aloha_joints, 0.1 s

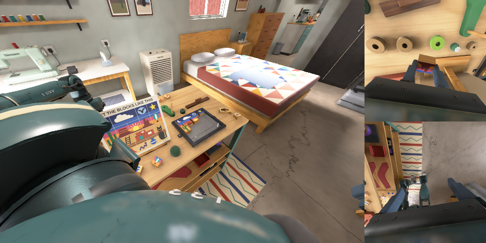R joints 114 57 -93 123 -70 97 -114, 356 -216 319, 0 0 -100, 0 -100 0, 110. L joints 98 117 -107 83 -79 85 22, 176 646 132, 7 -23 -97, 84 -52 18, 39. Torso joints 414. Base. Head 39 44. Camera 92 52 566, 56 46 -69, 64 -77 0
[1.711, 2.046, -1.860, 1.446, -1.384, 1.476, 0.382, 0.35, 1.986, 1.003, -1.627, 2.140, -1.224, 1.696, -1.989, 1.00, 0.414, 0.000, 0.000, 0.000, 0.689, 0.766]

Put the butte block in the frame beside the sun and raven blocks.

[1.757, 1.916, -1.851, 1.430, -1.438, 1.470, 0.206, 0.26, 1.985, 1.004, -1.627, 2.141, -1.225, 1.696, -1.989, 1.00, 0.415, 0.000, 0.000, 0.000, 0.689, 0.766]
